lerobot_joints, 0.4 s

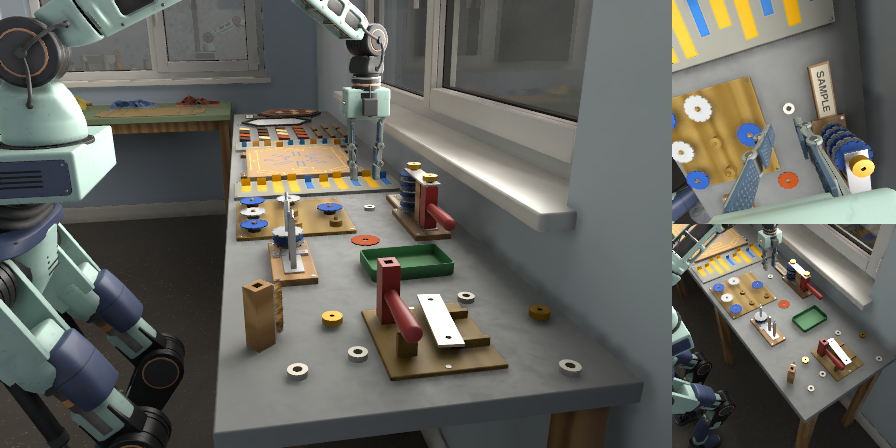R joints -5 59 24 67 -24 60 -58, 625 198 90, -1 0 -100, 100 0 -1, 36. Torso joints 336. Base. Camera 366 -1000 384, 15 93 -33, 99 -16 -1
{"j1.pos": -5.4, "j2.pos": 58.5, "j3.pos": 24.4, "j4.pos": 67.2, "j5.pos": -24.1, "j6.pos": 59.5, "j7.pos": -58.4, "grip.pos": 26, "t1.pos": 335.8, "forward.pos": 0.0, "left.pos": 0.0, "turn_left.pos": 0.0}

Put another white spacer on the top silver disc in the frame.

{"j1.pos": -7.5, "j2.pos": 64.8, "j3.pos": 23.2, "j4.pos": 62.4, "j5.pos": -25.1, "j6.pos": 57.1, "j7.pos": -58.0, "grip.pos": 26, "t1.pos": 335.9, "forward.pos": 0.1, "left.pos": -0.1, "turn_left.pos": 0.0}
